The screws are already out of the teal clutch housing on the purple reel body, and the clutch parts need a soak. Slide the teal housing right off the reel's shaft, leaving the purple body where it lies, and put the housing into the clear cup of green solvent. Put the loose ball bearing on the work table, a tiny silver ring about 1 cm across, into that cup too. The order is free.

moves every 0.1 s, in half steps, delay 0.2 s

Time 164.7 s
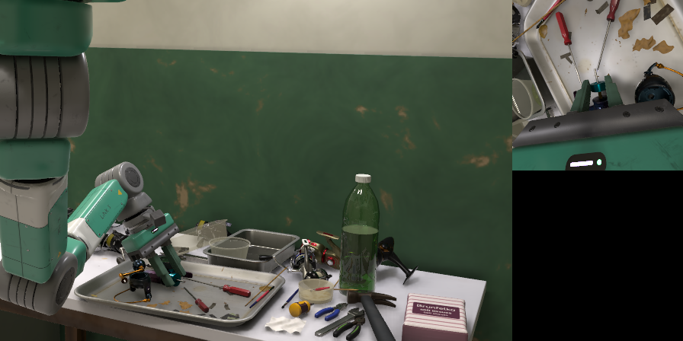C510 R458616576551586499444532423026e413586494

R525496480
R530496477
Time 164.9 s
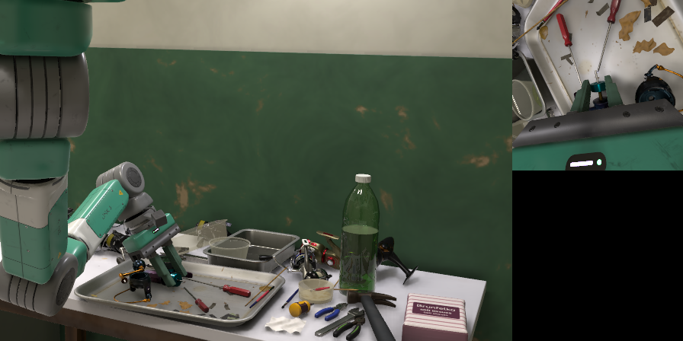C510 R459616575551586499444532423026e414586493

R536496474
R530496477
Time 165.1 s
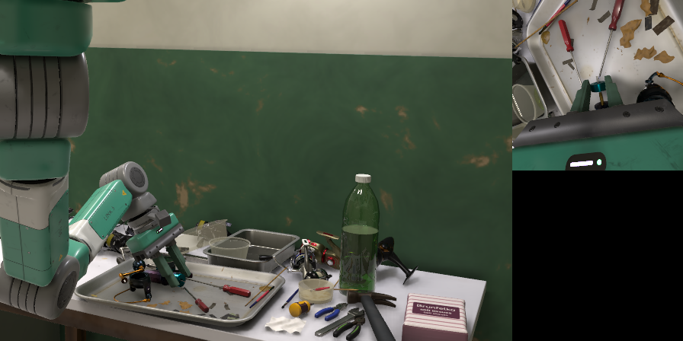C510 R461615574551586499444532423026e415587492

R523496484
R511498491
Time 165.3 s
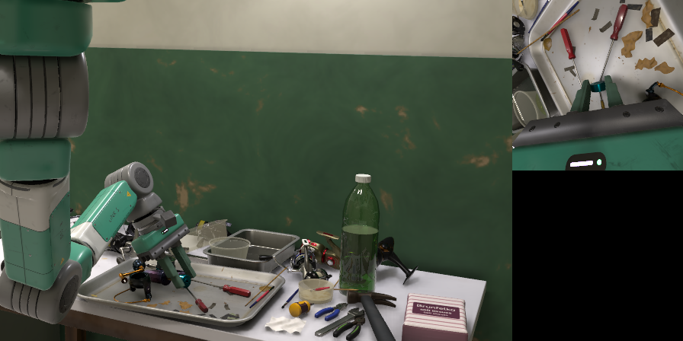C510 R465615571551586499444532423026e416588490

hold
hold
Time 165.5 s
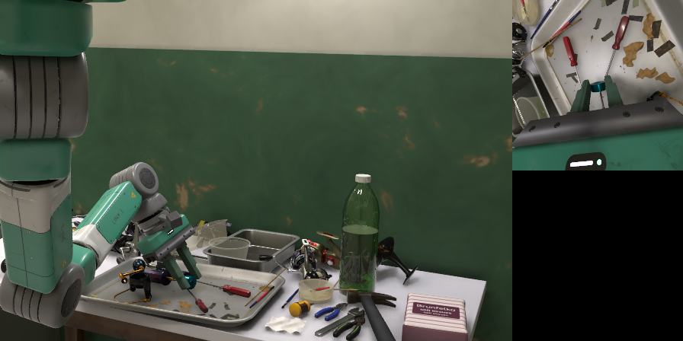C510 R467614569551586499444532423026e417589489

hold
R500492500500492500500e493500497
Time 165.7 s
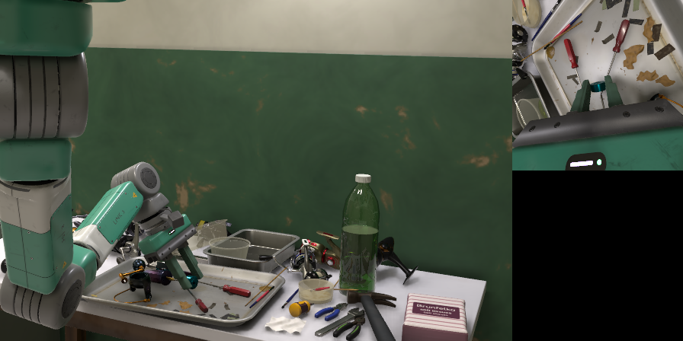C510 R468614568551586499444532423026e417589489

R503480501497484499500
R504468500493472500500
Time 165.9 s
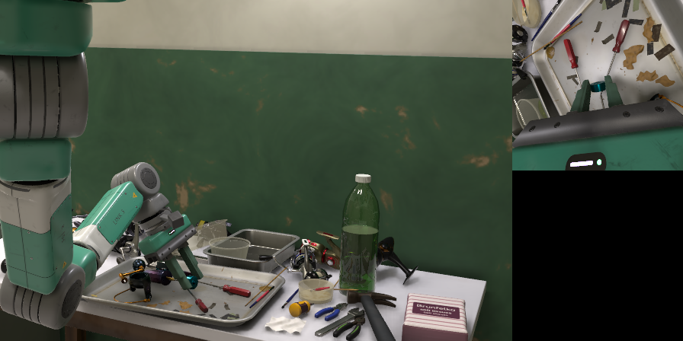C510 R468614568551586499444532423026e417589489

R507460503491466501500
R508456509491460501500
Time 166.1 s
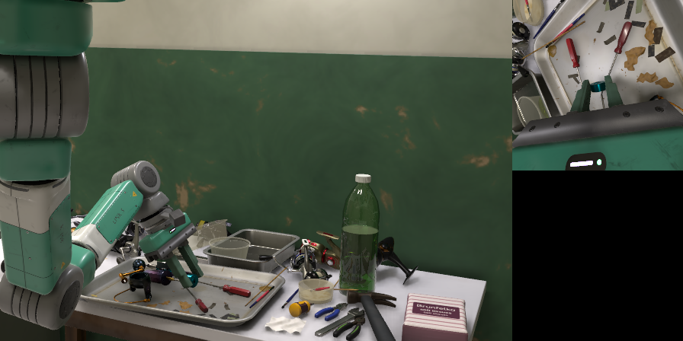C510 R468613568551586501448532420026e417589488

R508460516491460501500
R509466523488460500500
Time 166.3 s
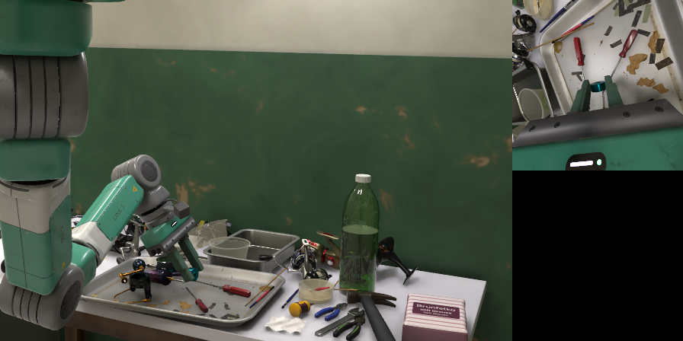C510 R468609568550586504458529414026e417590488

R510470529488460500500
R510474536491458501500
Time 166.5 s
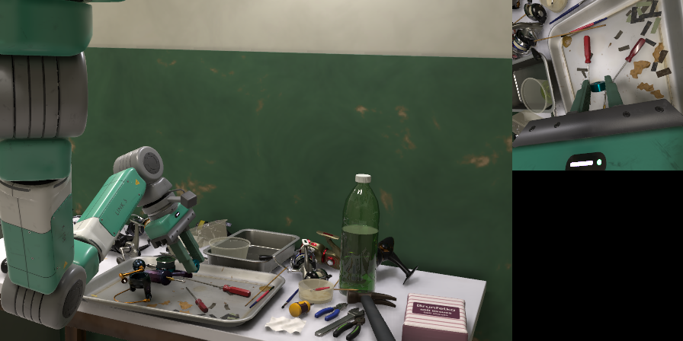C510 R469605570549587509470526408026e418589489

R511478542491458501500
R512482547491458501500
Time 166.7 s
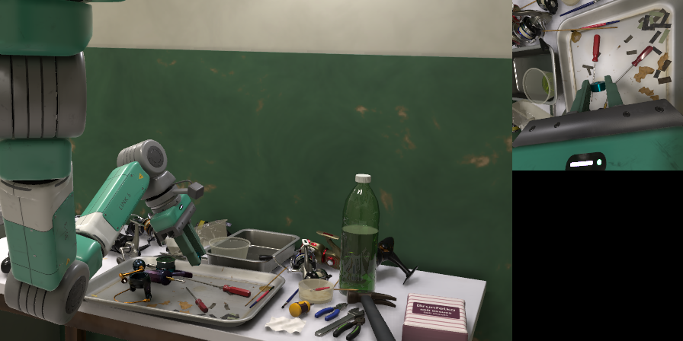C510 R470602572547587511483522404026e419588492

R514482550491460501500
R512486551491460501500
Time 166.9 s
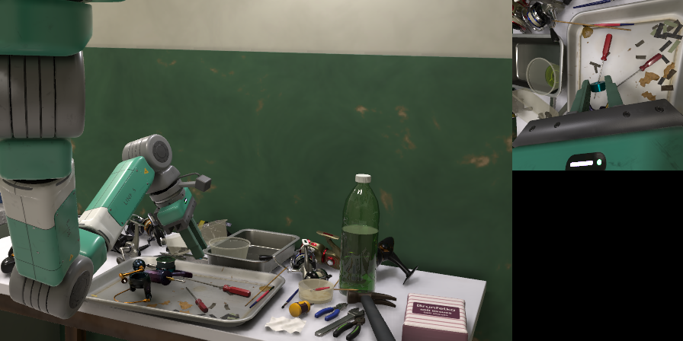C510 R471600576545588515496519402026e420587494

R513488548491460501500
R511490549491458501500e510474536
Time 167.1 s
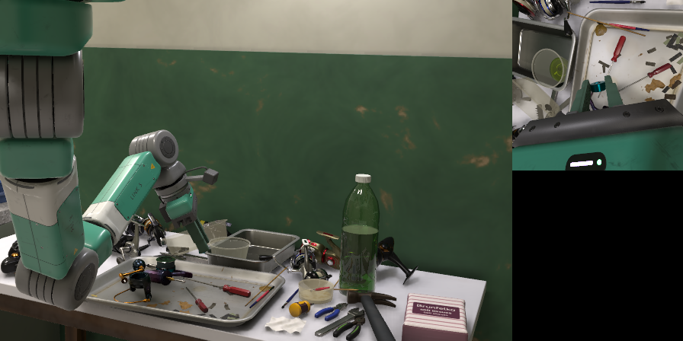C510 R473598581542589518510515402026e421584498

R513492548491458501500
R512496551491460501500
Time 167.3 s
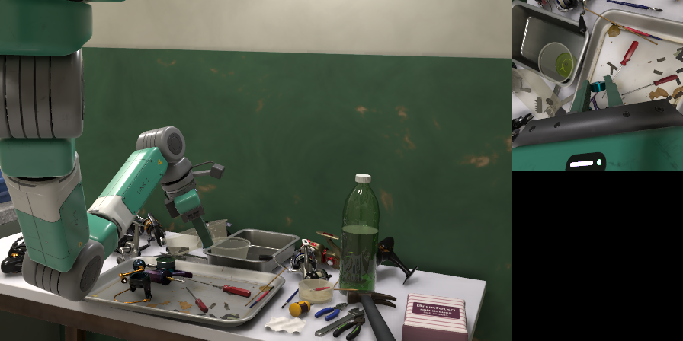C510 R474597586540589521523512404026e422582501

R516498549491460501500
R516500549491458501500
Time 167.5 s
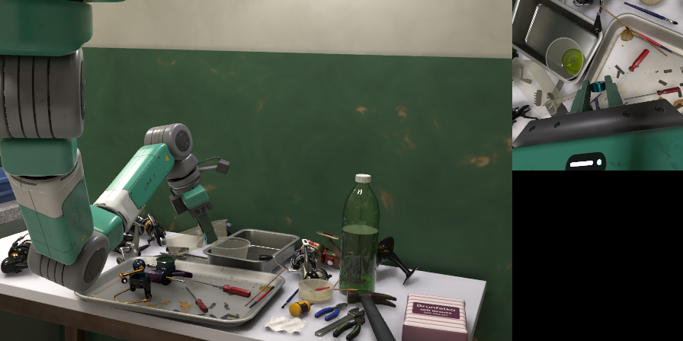C510 R475596591536590523537509408026e423579505

R516502549491458501500
R516506549491460501500
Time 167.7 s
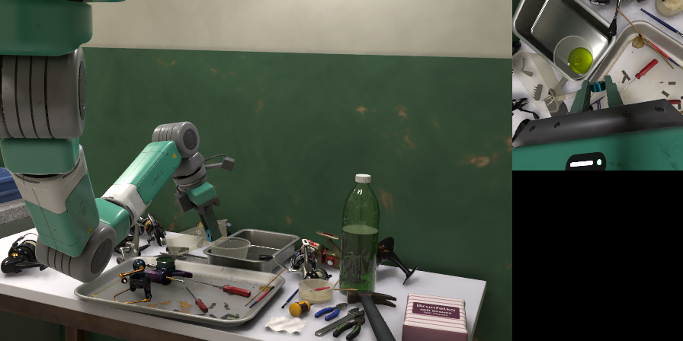C510 R477596596533591525549506413026e426576508

R515506547491462501500
R511504538494468501500
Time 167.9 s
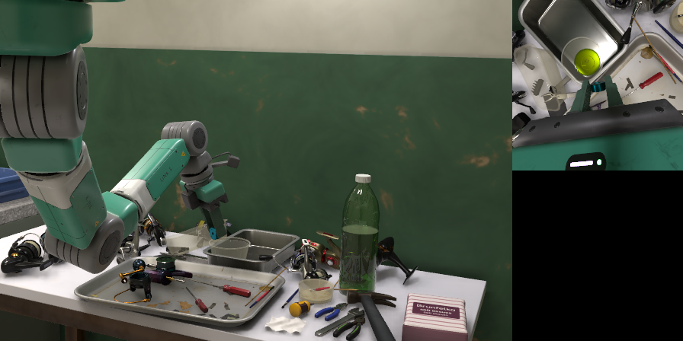C510 R478596601529592526561503421026e429573512

R509502527496476500500
R504502514498486501500
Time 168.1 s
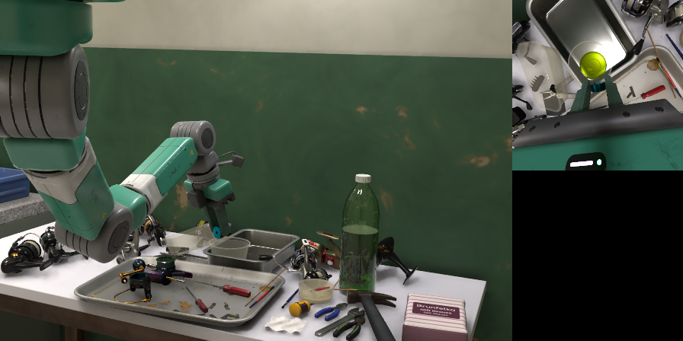C510 R480597605525593526571501430026e432570515

hold
hold
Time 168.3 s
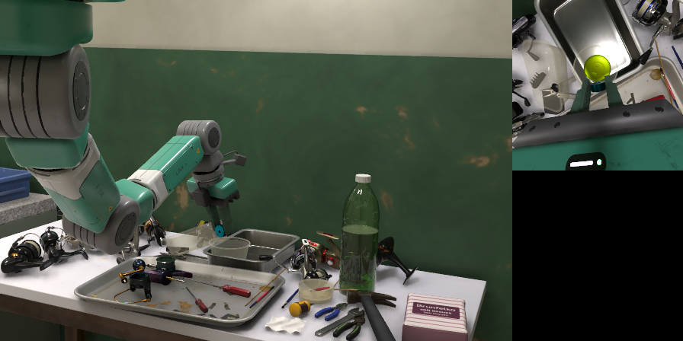C510 R481597608522594527577500436026e434567517

R500500500
hold
